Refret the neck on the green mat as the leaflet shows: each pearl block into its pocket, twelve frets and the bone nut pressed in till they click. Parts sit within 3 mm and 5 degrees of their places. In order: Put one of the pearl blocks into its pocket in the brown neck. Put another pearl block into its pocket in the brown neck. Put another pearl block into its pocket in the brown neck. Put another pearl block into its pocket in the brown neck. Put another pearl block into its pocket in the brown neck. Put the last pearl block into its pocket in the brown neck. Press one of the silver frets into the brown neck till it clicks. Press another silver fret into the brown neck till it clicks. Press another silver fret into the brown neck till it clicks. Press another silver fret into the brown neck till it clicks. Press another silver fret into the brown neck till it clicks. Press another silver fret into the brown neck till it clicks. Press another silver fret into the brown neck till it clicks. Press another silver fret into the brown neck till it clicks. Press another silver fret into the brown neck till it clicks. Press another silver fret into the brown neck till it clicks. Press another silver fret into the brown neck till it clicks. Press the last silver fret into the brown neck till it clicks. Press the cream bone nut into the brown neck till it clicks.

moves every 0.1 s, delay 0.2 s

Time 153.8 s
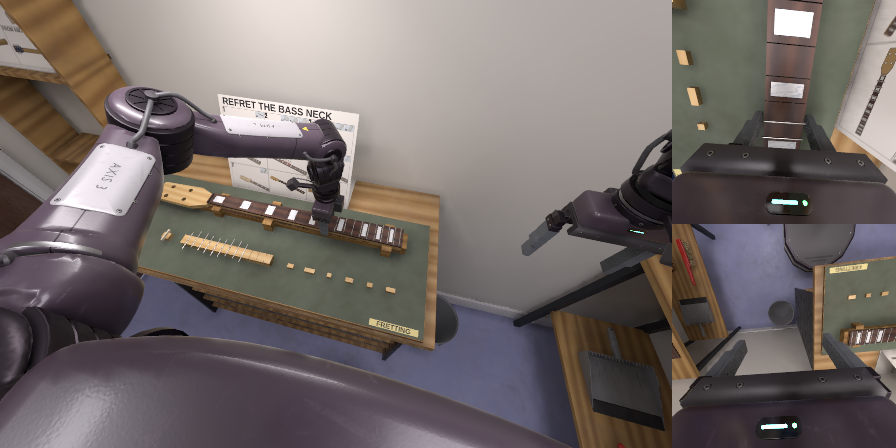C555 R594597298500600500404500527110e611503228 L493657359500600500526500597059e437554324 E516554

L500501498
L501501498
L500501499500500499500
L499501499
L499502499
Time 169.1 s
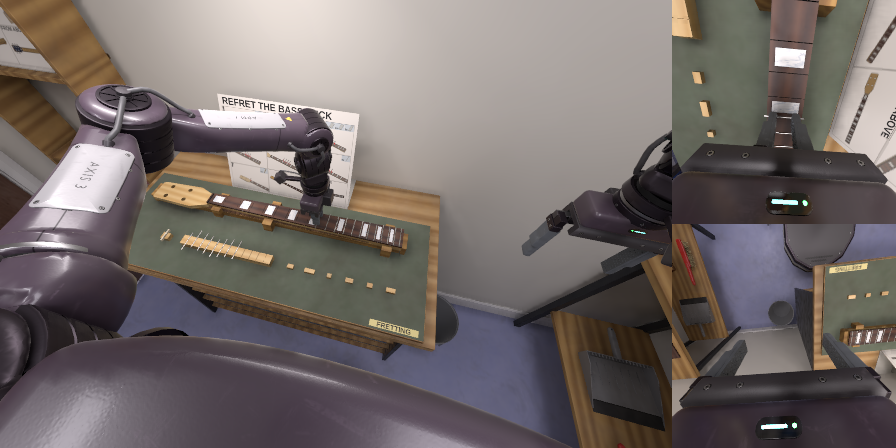C555 R594597298500600500404500527110e611503227 L486653360500600499526501597020e431553322 E516554

L499502499
L499504499
L499507499e505502500
L499509499e506503501
L499509499e506504501
L499508499500500500500
hold
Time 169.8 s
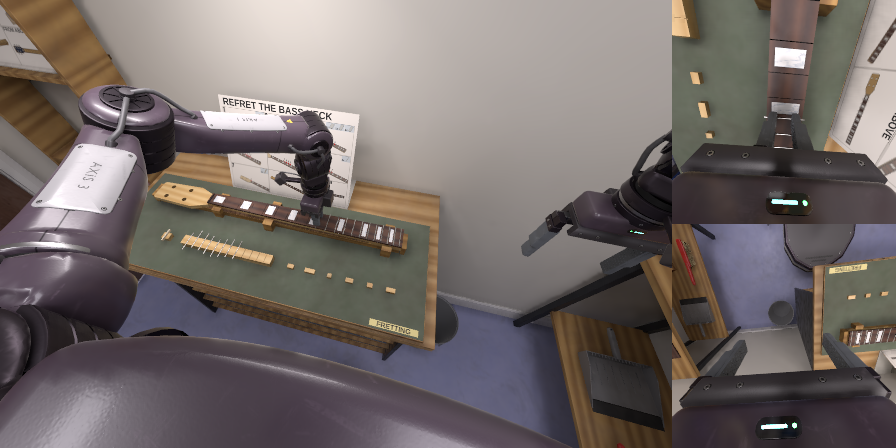C555 R594597298500600500404500527110e612503229 L486654361500600500525500597020e432553323 E516554

hold
L499502499
L499496499
L498494498
L497493497
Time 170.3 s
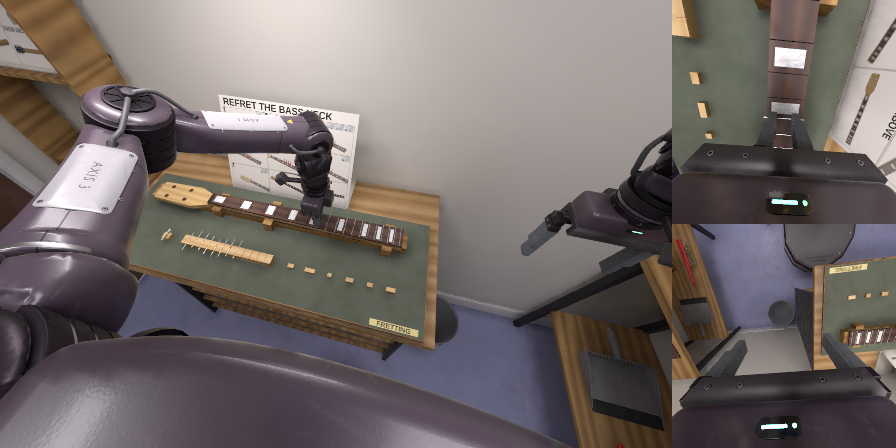C555 R594598298500600500404500527110e612503229 L486655361500600500526500597020e432553323 E516554

L492494495
L485495494500500500540
L476498491500500500540
L468499488500500500540
L459500485500500501540
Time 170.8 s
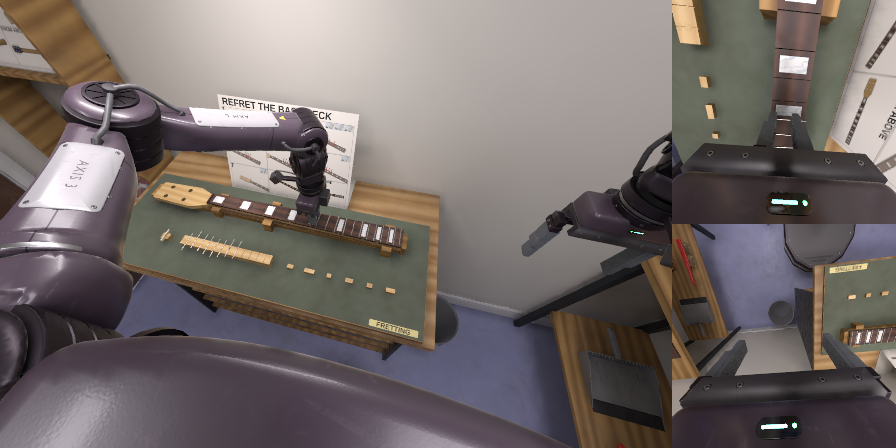C555 R594597298500600500404500527110e611503227 L483652359500600500526500597020e427551321 E516554

L453500483500500501538
L451500481500500500500e460496479
L450499481500500499500e460496475
L451501481e463499473
L451504482e467501472
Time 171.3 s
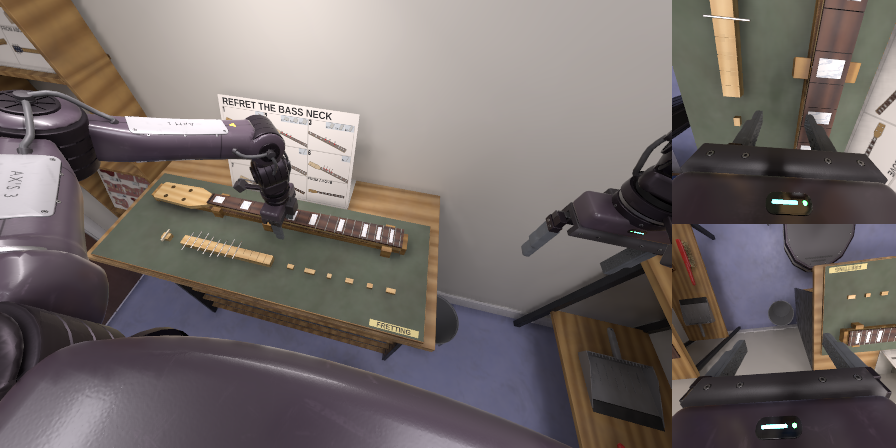C555 R594597298500600500404500527110e612503227 L458652350499600500526500597071e402549309 E516554

L455507483
L461509485
L469510488
L478509490
L487507493
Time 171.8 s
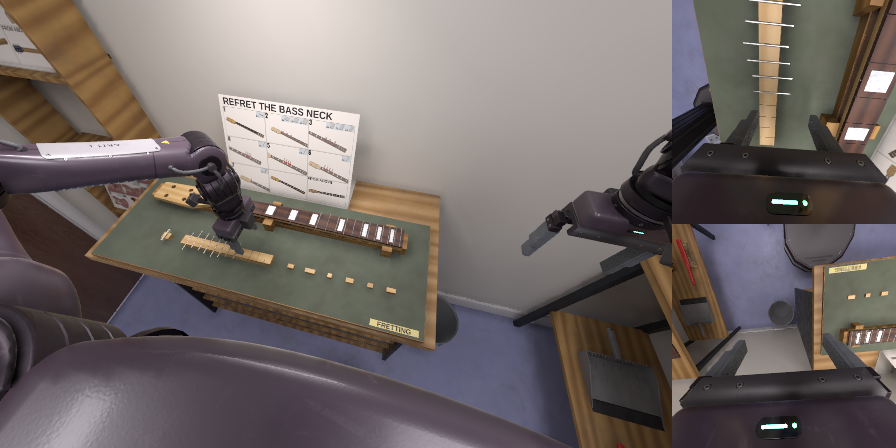C555 R595597298500600500404500527110e612503228 L434656342500600500526500597072e387551295 E516554

L493504496
hold
hold
hold
hold
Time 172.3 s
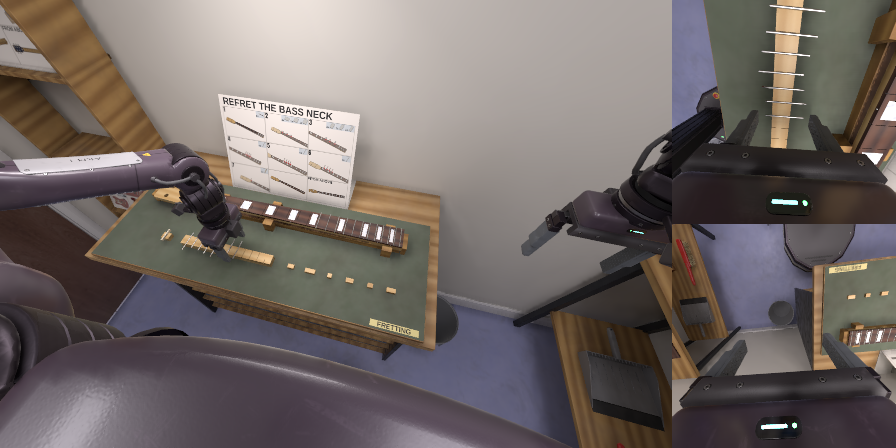C555 R595597298500600500404500527110e612503228 L428658339500600500526500597072e385552292 E516554

hold
L502499499
hold
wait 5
L501504499
L501509498
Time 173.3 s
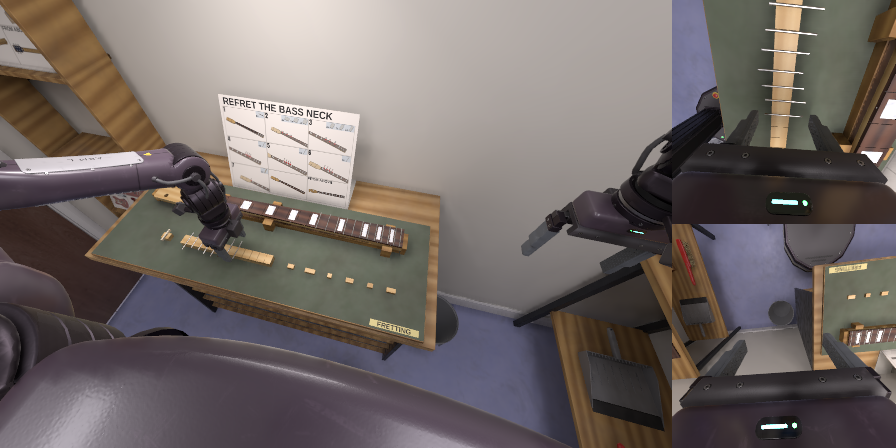C555 R595597298500600500404500527110e612503228 L429658339500600500526500597072e385552292 E516554

L501510498
L500508498
L500504499
hold
hold
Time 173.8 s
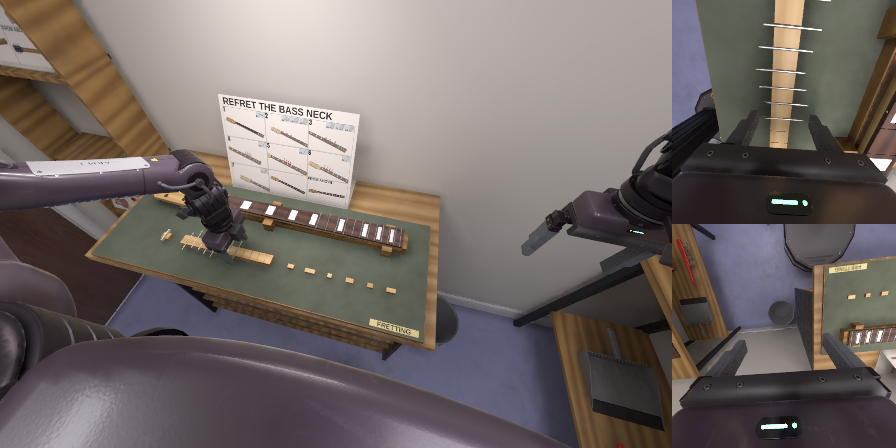C555 R595597298500600500404500527110e612503228 L429662339500600500526500597072e386553294 E516554

L500499499500500500460
L500499499500500500460
L501500499500500500460
hold
L500499499500500500460
L500499499500500500490
L500499499500500500490
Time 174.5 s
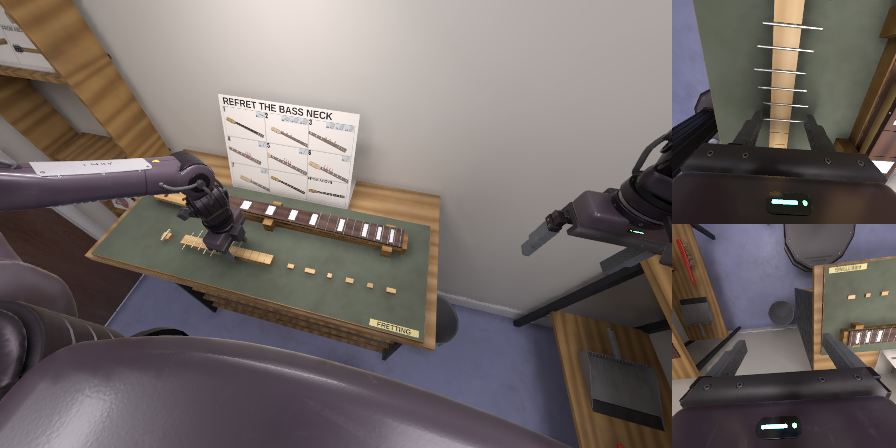C555 R595597298500600500404500527110e612503228 L429663339500600500526500597059e387553294 E516554

L500497498500500500490
L501494499
L504490501
L509486503
L516483506
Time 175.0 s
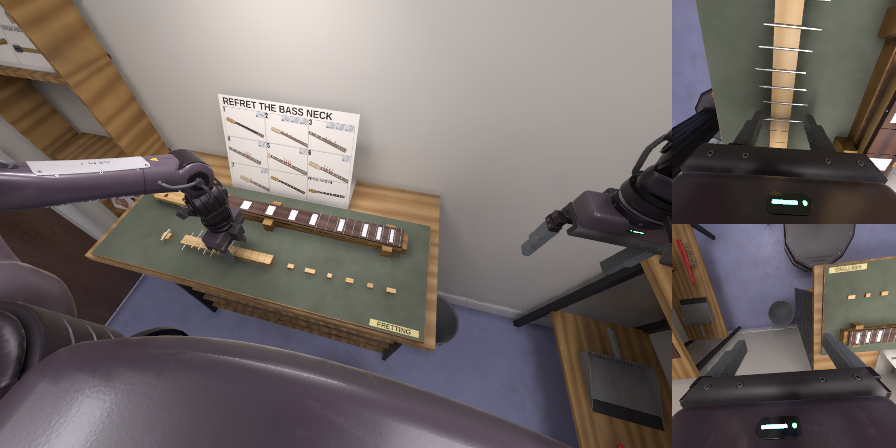C555 R595597298500600500404500527110e612503228 L430661340500600499526500597059e386553294 E516554

L523483510
L531485513e520492523
L538487516
L543491519
L546496520
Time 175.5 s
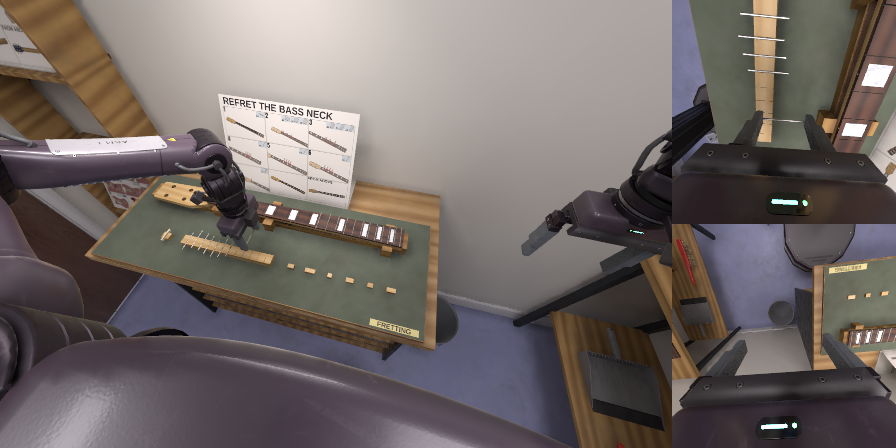C555 R595597298500600500404500527110e612503228 L442653345500600500526500597059e392550300 E516554

L546499520
L545499519
L541499517
L536499515e537502517
L528500512e531500513
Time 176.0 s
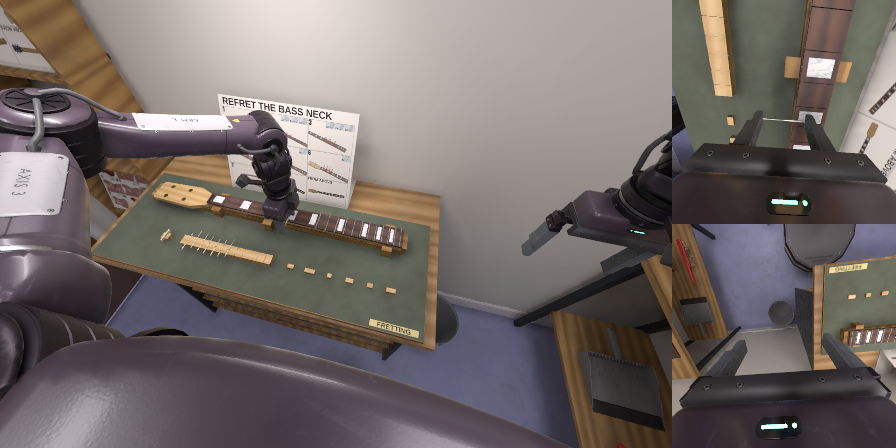C555 R594597298500600500404500527110e611503228 L467652356500600499526501597059e411550315 E516554

L520501509
L512501505
L506501502
hold
hold
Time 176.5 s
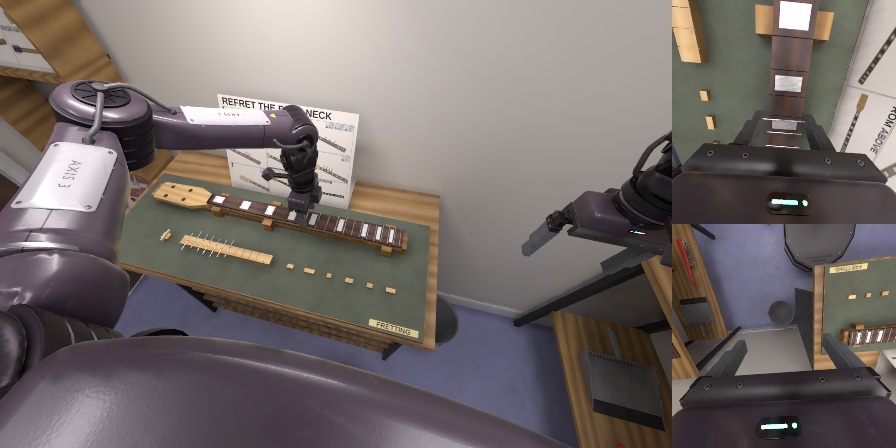C555 R594597298500600500404500527110e611503227 L479653362500600499526501597059e425551321 E516554

hold
hold
hold
L499500499
L498500499
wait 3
